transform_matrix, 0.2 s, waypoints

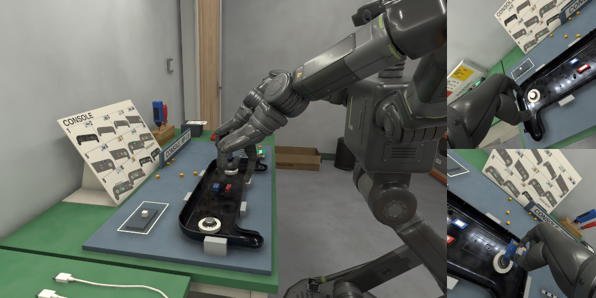R 510 -43 98, 0 0 -100, 100 2 0, 7, tips 16 31 124, 16 60 125, 6 45 63, -10 42 56, -22 42 51. L 420 310 166, 0 0 -100, -100 0 0, 25, tips 15 -19 125, 15 -74 126, 7 -44 74, -10 -40 66, -21 -39 60. Base. Camera 339 879 428, 18 -93 -32, -98 -19 1
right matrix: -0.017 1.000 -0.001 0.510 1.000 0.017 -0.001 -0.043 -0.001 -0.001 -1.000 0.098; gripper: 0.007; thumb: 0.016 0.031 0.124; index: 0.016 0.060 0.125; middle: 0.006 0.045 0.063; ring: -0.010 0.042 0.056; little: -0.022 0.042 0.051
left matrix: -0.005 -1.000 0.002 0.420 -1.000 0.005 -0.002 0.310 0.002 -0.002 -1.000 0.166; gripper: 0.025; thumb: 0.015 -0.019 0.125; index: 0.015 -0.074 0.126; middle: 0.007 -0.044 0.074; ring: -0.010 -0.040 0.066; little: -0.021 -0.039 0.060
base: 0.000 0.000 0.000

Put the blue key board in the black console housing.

right matrix: -0.018 1.000 -0.001 0.502 1.000 0.018 0.001 0.011 0.001 -0.001 -1.000 0.092; gripper: 0.000; thumb: 0.018 0.047 0.119; index: 0.018 0.045 0.119
left matrix: -0.005 -1.000 0.004 0.420 -1.000 0.005 -0.002 0.310 0.002 -0.004 -1.000 0.166; thumb: 0.015 -0.020 0.125; index: 0.015 -0.075 0.126; middle: 0.007 -0.043 0.074; ring: -0.010 -0.040 0.065
